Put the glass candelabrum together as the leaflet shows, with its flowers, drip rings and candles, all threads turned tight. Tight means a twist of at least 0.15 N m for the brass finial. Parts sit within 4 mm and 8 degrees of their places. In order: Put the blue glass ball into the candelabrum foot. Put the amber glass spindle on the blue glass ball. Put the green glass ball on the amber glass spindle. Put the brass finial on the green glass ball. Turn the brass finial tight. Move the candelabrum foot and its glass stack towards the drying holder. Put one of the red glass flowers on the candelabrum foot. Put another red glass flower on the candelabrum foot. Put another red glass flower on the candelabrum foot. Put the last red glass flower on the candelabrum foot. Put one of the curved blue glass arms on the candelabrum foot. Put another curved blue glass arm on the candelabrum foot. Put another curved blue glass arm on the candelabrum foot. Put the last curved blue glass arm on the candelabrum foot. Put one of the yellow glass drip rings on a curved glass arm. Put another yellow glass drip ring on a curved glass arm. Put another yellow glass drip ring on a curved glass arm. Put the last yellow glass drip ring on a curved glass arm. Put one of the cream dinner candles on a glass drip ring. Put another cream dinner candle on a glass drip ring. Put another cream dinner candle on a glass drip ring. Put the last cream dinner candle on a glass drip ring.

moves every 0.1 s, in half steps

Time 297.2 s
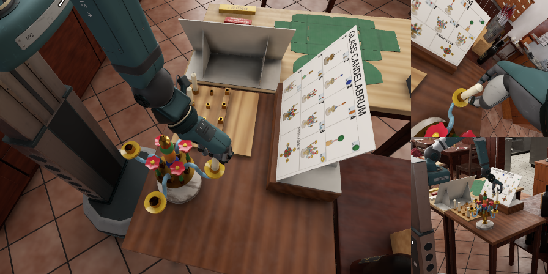C558 R499638319499600500589500455019t515523624i515571625m506544572e447502342

Rm500500503
Rm500500502
hold
R498496499
R497478495500502500500
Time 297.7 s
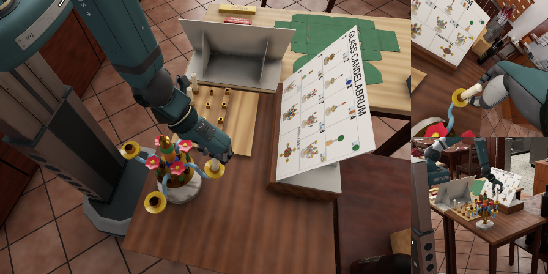C558 R499637319499600500589500454019t515523624i515571625m506543574e446502342

R495456491t500498500i500501500
R493444502498492509500
R498442519496478517500t500499500
R503454547492462525500
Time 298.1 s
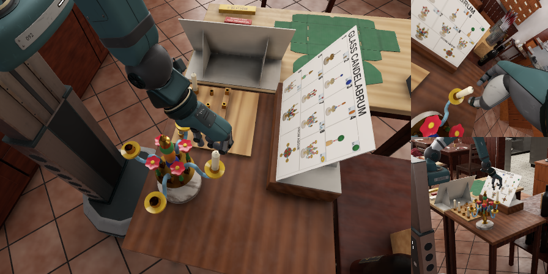C558 R497626321492600497593507464021t515521624i515572625m506544574e441493345

R505470569492448532500
R503484575491440536500
R501494574492438535500
R500502572493438533500
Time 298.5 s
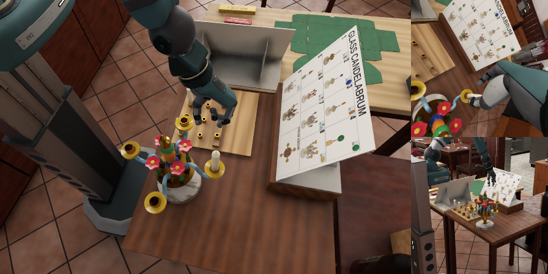C558 R497623335472594481595530505021t515521624i515572625m506544574e441488354

R500508570495438535500
R496512567496438533500
R493514565497436532500
R489518561499436530500
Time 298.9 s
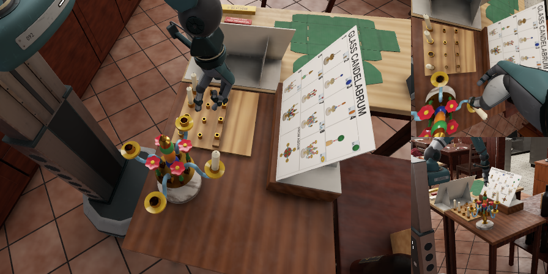C558 R495625348463585462573551545021t515521624i515572625m506544574e446492361

R487520557500438531500
R487524554503438531500
R485526550504436529500
R482528547506436531500
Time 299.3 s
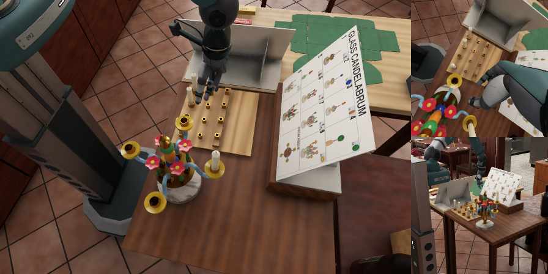C558 R492630359467578447531562572021t515521624i515572625m506544574e452498368

R479530545509438530500
R475534539510438532500
R475538536513438531500
R472542534516440531500
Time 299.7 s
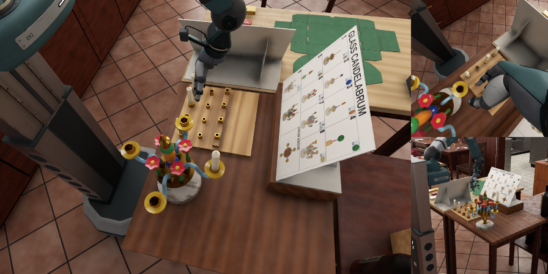C558 R487637368476576439480557580021t515521624i515572625m506544574e458508375

R469544531517440532500
R466548526522442533500
R464552522523444535500
R460560517526446534500
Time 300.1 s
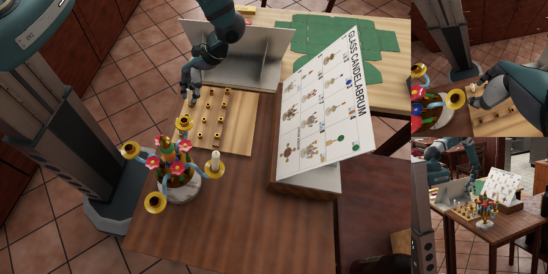C558 R480648374482580443435534568021t515521624i515572625m506544574e463521381

R457566511529448537500
R456568503529458534500
R460564498524468528500
R469548493519482518500
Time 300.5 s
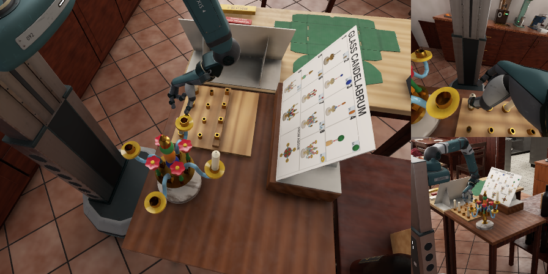C558 R471663375478586454413504550021t515521624i515572625m506544574e467539383

R481530492511490509500
R491514495505496504500
hold
hold
hold
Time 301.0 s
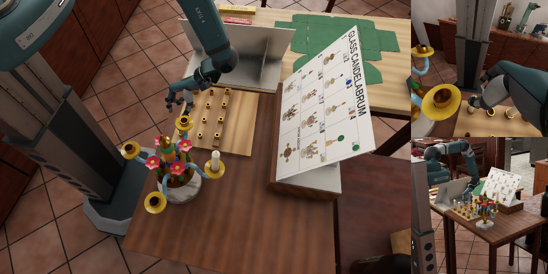C558 R469665374476587456412500548021t515521624i515572625m506544574e467543383

hold
R498518499
R498538499
R498548499
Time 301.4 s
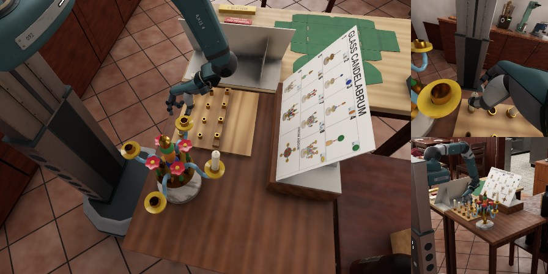C558 R469670374476587456412500548021t515521624i515572625m506544574e467547382

R500546500
R500536500
R500526500
hold
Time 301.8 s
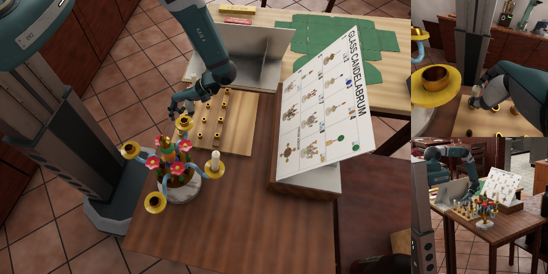C558 R469678374476587456412500548021t515521624i515572625m506544574e466556382

R498504499
hold
Rt500505500i500497500
hold
Ri500497500
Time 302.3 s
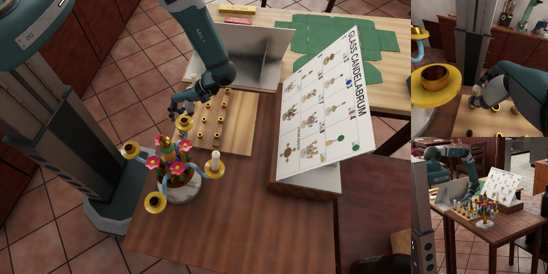C558 R469678374476587456412500548017t515525624i516570625m506544574e466556382

Rt500504500i500497500
Ri500497500
Rt500504500i500497500
Rt500504500i500497500
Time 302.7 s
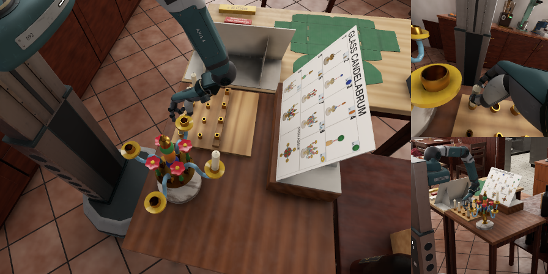C558 R469678374476587456412500548011t515529624i516567625m506544574e466556382

Ri500497500
Rt500503500i500497500
Rt500504500i500496500
Rt499500500i499500500
Rt500503499i500497499m500500499
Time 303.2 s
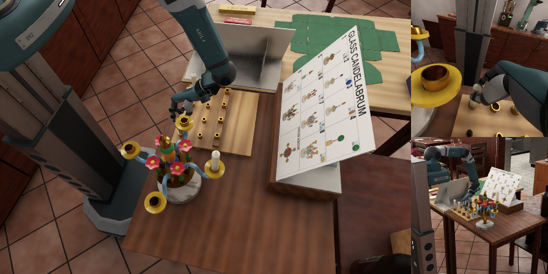C558 R469678374476587456412500548007t515532625i515565625m507544574e466556382

Rt500507498i501493498m500500497
R500500500t501510497i502491497
R500498500m500500497
R500486500t501510497i501491498m500500497
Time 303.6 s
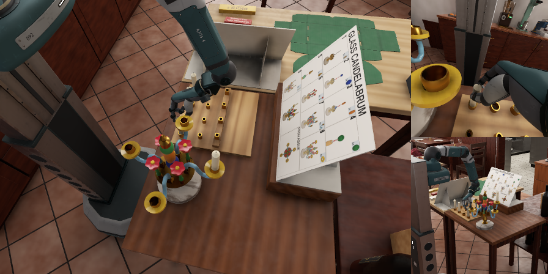C558 R469677374476587456412500548005t515533624i516563625m507544571e466556382

R500476500m500500497
R500470500m500500497
R500470500m500500497
R501468498
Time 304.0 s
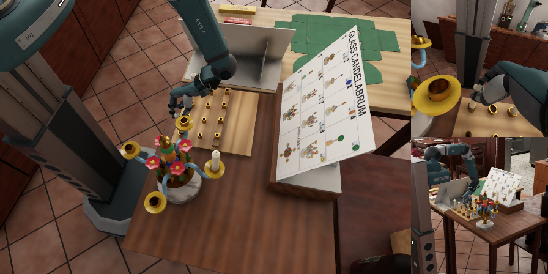C558 R469671374477587456412500548005t515534624i516563625m507544567e467550383

R501466498m500500497
R498470499
R498478499
R500488500m500501498
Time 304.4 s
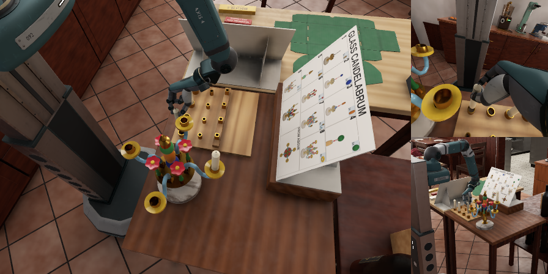C558 R469665374477587456412500548005t515534624i516563625m507544564e467543382

hold
hold
hold
hold
R495472496500502500500
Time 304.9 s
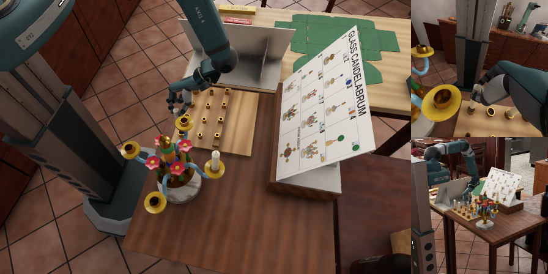C558 R469665374476587456412500548005t515534624i516563625m507545563e467543382

R489444488
R476426472502508501500
R460422457502512501500
R451426444503518500500
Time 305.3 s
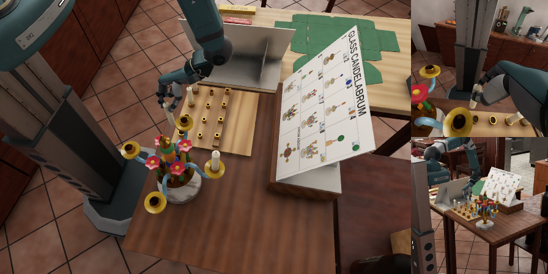C558 R462649367474587459416500554005t515534624i516563625m507545563e465527377

R443434434503522500500
R438442431502526501500
R439446429502528501500
R440450425502532501500
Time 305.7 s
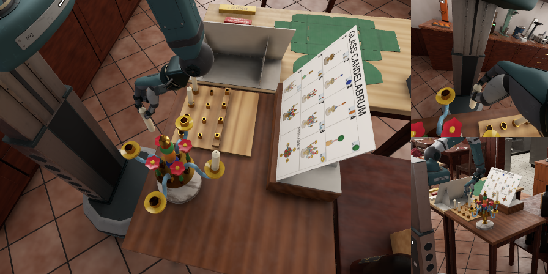C558 R449637352467588467428499569005t515534624i516563625m507545563e459511361

R442454423502534501500
R449464430500534500500
R459474440499532502500
R472490459499522502500
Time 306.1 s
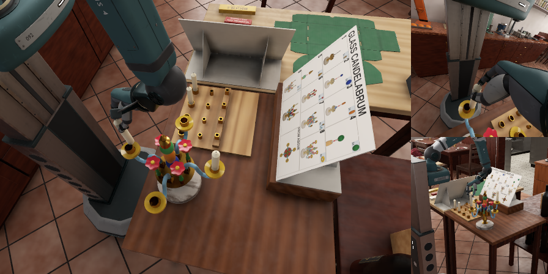C558 R438630337460589476446499584005t515534624i516563625m507545563e449503344

R485502477499514502500
R494506492
hold
hold
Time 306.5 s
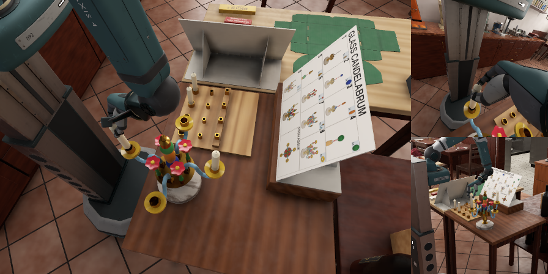C558 R437631336459588477450499587005t515534624i516563625m507545563e447504340

hold
hold
R501504498
R501510498
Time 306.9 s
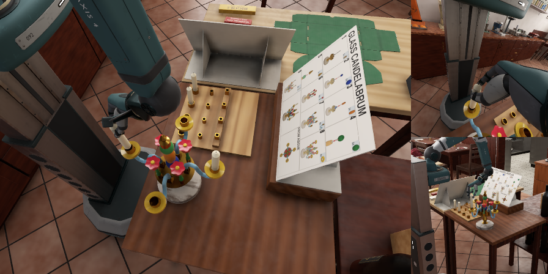C558 R437631336459588477450499587005t515534624i516563625m507545563e447504340

R501514498501498498500
R503518500
R503522500
R503524500
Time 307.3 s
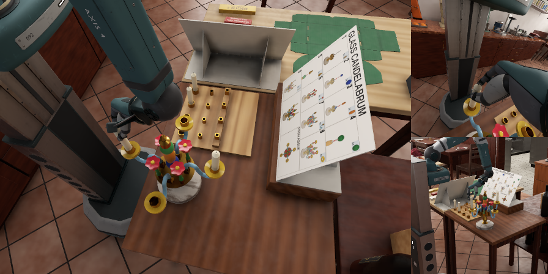C558 R438636335460589477449499586005t515534624i516563625m507545563e449507339

R503522500
R501516498t501506499i501493498
Rt500502499i500497499
Rt500499500i500501500
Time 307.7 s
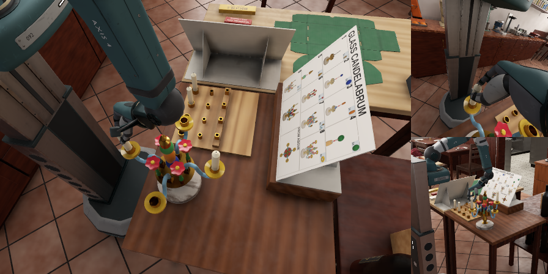C558 R438638335460589478449499586007t515532624i516564625m507545563e450511338

R500500500t500497500i500503500
Rt500495500i500505500
Rt500491500i500508500m500499505
Rt500493500i500504500m500498507
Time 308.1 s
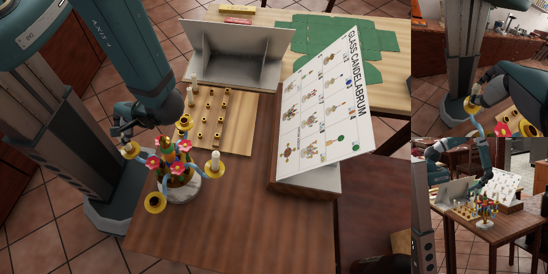C558 R438638335460589477449499586017t515526624i516571625m507544566e450510338

Rm500498507
Rm499500506
hold
Rm500501503
hold
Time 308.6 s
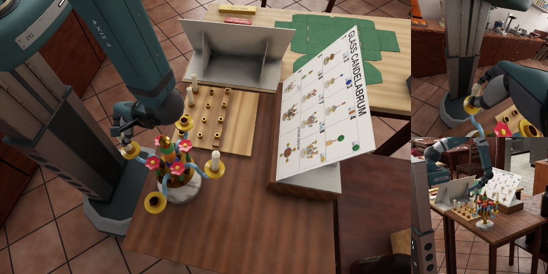C558 R438638335460589477449499586019t515523624i516571625m506543573e450510338

hold
R514484509500494500500
R527470520497490500500t500498500i499501500
R535474539487490497500
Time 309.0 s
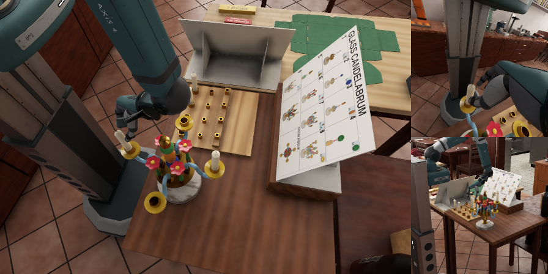C558 R442634338461588474445501584020t515522624i515571625m506544574e451508342

R537488556475494492500i500501500
R537508575462502484500
R535524586454512475500
R532532584453524466500
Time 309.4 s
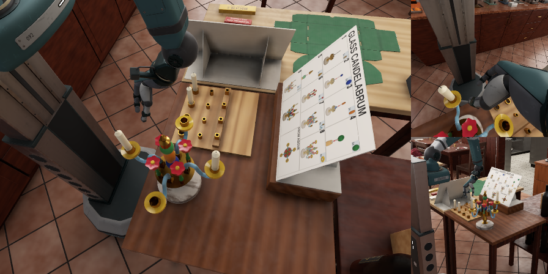C558 R450637355471581450451533581021t515521624i515572625m506544574e454503361

R530532577459534458500
R529530565466542456500
R527528559476548457500
R528526551484552456500
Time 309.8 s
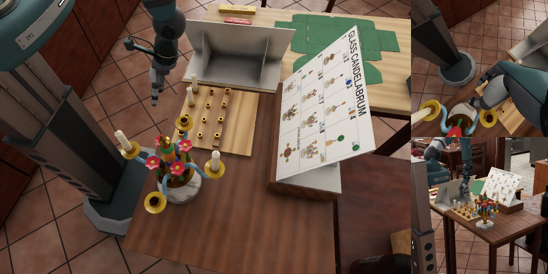C558 R457643371477576439492561579021t515521624i515572625m506544574e454501377

R527526549490554455500
R526524547497554456500
R526524547503554459500
R526524550510556459500
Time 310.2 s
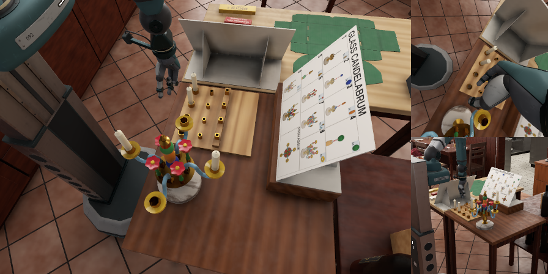C558 R463648382478582448542556571021t515521624i515572625m506544574e454501384

R526526553515556460500
R528526557521556463500
R527528559526554465500
R530530561532552464500
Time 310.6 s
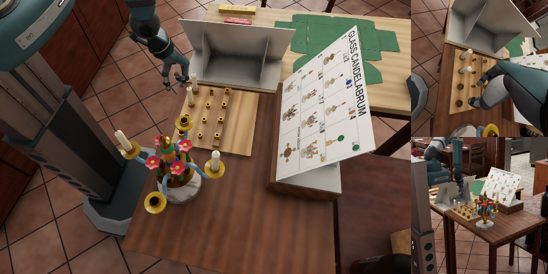C558 R469655394485594470579530553021t515521624i515572625m506544574e456506391

R533534561535548467500
R533538558536540472500
R528538551531532479500
R519534534523520485500
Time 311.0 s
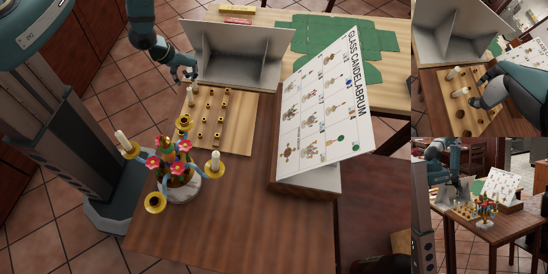C558 R476662407497600496594504533021t515521624i515572625m506544574e460519398

R509526518513512490500
R503514505507506495500
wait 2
R500500500
hold
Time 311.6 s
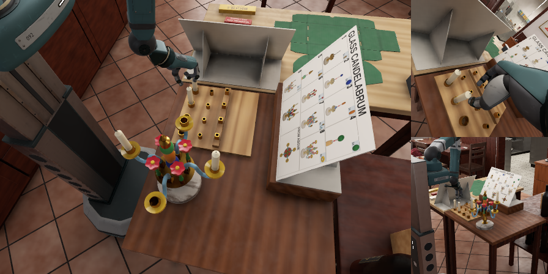C558 R477665408500600500595500530021t515521624i515572625m506544574e461525400

hold
R502520501
R502540501
R502548501
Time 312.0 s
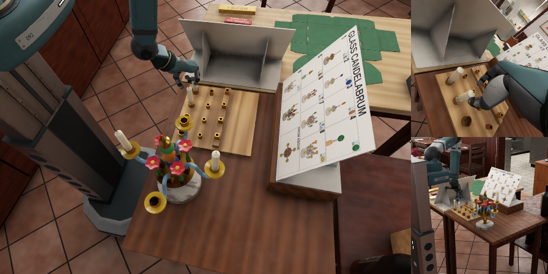C558 R477670409500600500595500530021t515521624i515572625m506544574e462529400

R500546500
R498536499
R498524499
R500512500
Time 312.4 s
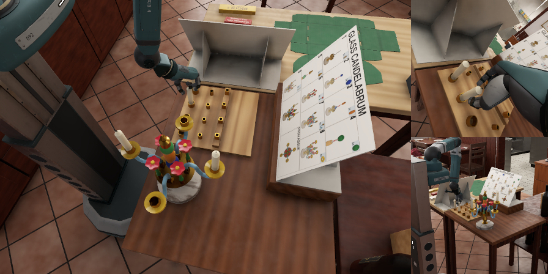C558 R477677409500600500595500530021t515521624i515572625m506544574e463537400

hold
hold
Rt500505500i499496500
hold
Ri500495500
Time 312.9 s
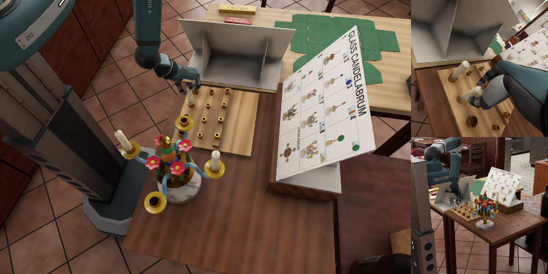C558 R477678409500600500595500530017t515525624i515569625m507544574e463538400

Rt500504500i500495500
Ri500495500
Rt500503500i500495500
Rt500503500i501495500
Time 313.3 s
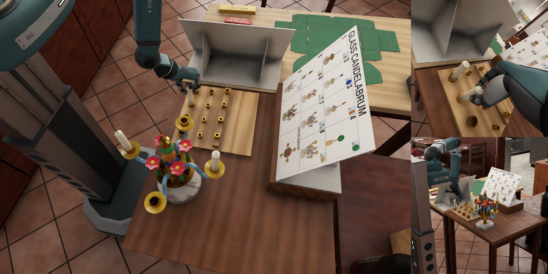C558 R477678409500600500595500530010t515528624i515564626m507544574e463538400

Rt500504500i501495500
Rt500499500i500498500
Rt500503499i500496498
Rt501507498i501492497m500500497
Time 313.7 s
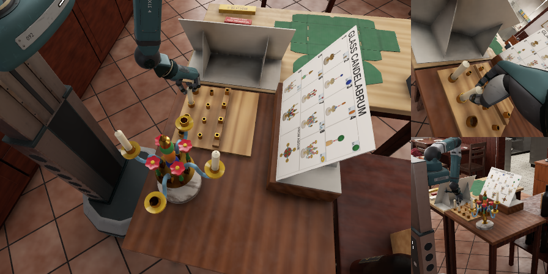C558 R477677409500600500595500530009t515529624i515561625m507544574e463538400

Rt501511497i501491497
R500498500m500500497
R500488500m500500497
R500476500m500500497
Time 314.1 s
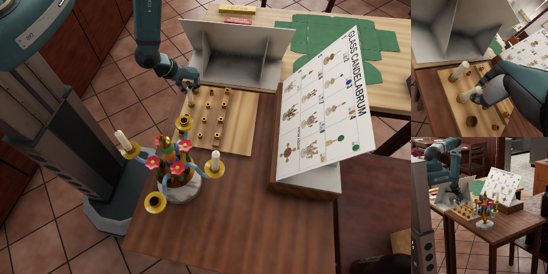C558 R477677409500600500595500530007t515530624i516560625m507544570e463537400

R500470500m500500497
R498470499
R500466500i502491497m500500497
R500466500
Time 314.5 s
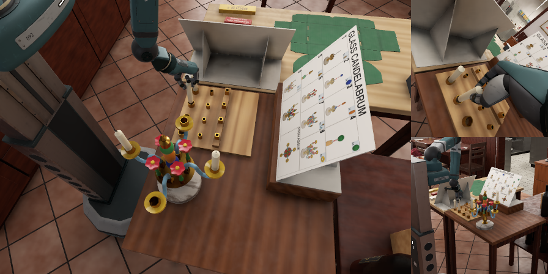C558 R477670409500600500595500530007t515530624i516560625m507544567e462530400

R500472500m500500497
R500478500
Rm500501498
R500496500
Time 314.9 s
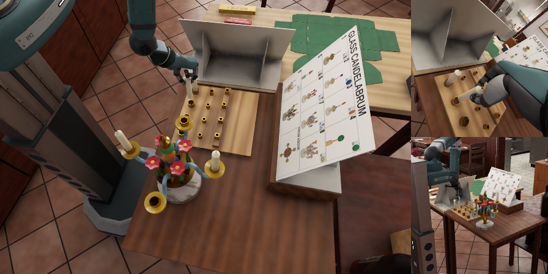C558 R477665409500600500595500530007t515530624i516560625m507544564e461525400

hold
hold
hold
R501478486500504500500
R504454470500508500500
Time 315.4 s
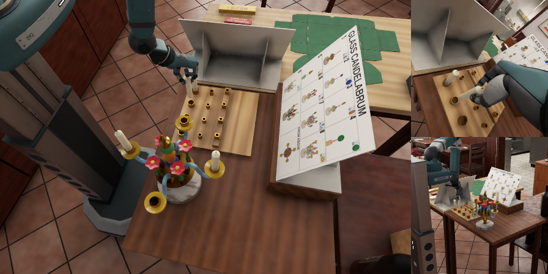C558 R477662407500600500596500528007t515530624i516560625m507545563e461523399

R506438448498512499500
R508432431497516500500
R505432421497518500500
R504434417497520500500
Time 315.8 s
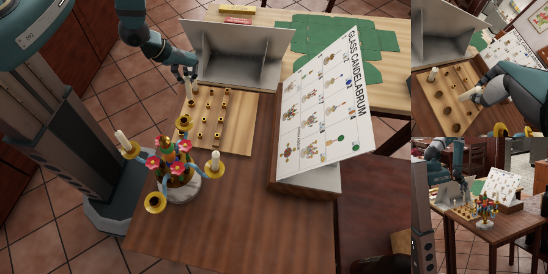C558 R478648392500600499599500516007t515530624i516560625m507545563e458509387

R502438413496520502500
R500440409496520502500t502510498i500491498m500500499
R497442407497522500500
R496446408497524500500
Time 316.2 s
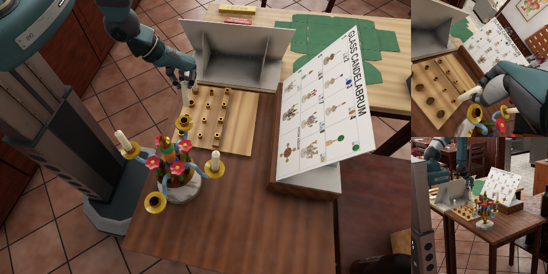C558 R478635374500600497600500500007t516531624i515561626m507545563e450495374

R493458414497522500500
R494470425497520500500
R496488445499516502500
R497502463499510502500
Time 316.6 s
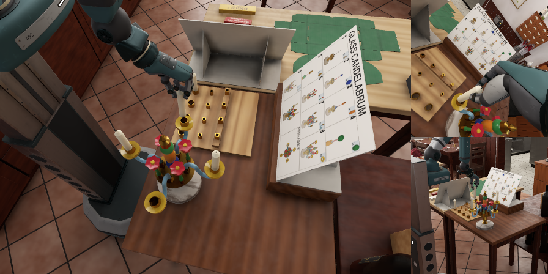C558 R477630361498600496599501487007t516531624i515561626m507545563e444489364

R498506480
hold
hold
hold
hold
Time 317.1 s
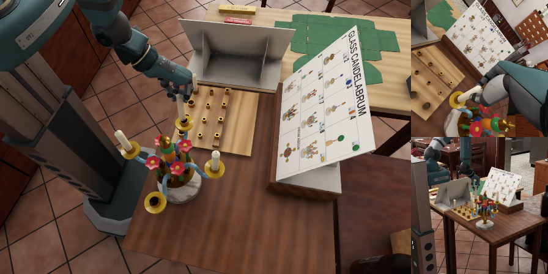C558 R477630359498600496599501486007t516531624i515561626m507545563e444489362

R500504497501502496500
R500508497501504493500
R500512497499502494500
R500516497
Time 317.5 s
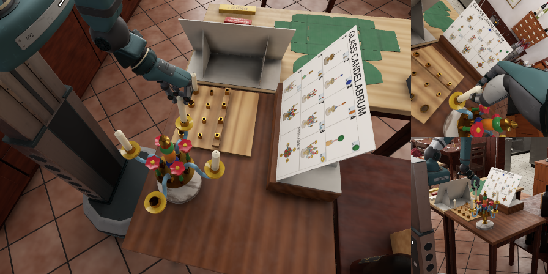C558 R477632358502600496599497484007t516531624i515561626m507545563e446492362

R498522499
R500526497500502500500
R500524497
R500516497t500507498i501492497
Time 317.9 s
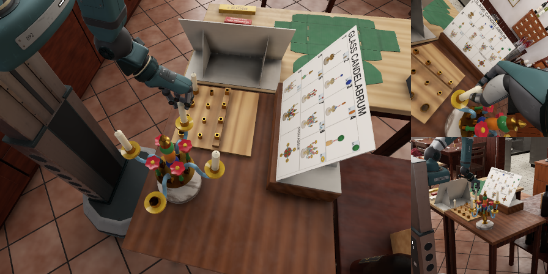C558 R477637358502600496599498484007t516531624i515561626m507545563e450497360

R500508500t500502499i500497499
Rt500499500i500501500
Rt500497500i499504500
Rt500495500i499505500
